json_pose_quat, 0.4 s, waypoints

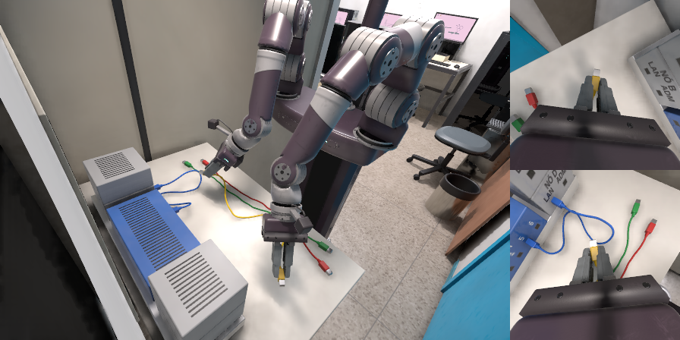R 444 -111 893, 38 -45 -81, -76 -65 0, 13. L 494 253 871, 34 42 -84, 78 -63 0, 13. Base. Camera 773 397 1377, -57 -54 -61, -74 66 11
{"right": {"position": [0.444, -0.111, 0.893], "rotation": [0.129, 0.865, -0.396, 0.280], "gripper": 0.013}, "left": {"position": [0.494, 0.253, 0.871], "rotation": [0.123, -0.866, -0.412, -0.255], "gripper": 0.013}, "base": [0.000, 0.000, 0.000]}

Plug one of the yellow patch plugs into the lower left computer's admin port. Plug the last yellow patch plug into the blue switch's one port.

{"right": {"position": [0.464, -0.033, 0.896], "rotation": [0.083, 0.916, -0.264, 0.291], "gripper": 0.000}, "left": {"position": [0.505, 0.246, 0.884], "rotation": [0.079, -0.920, -0.274, -0.270], "gripper": 0.000}}
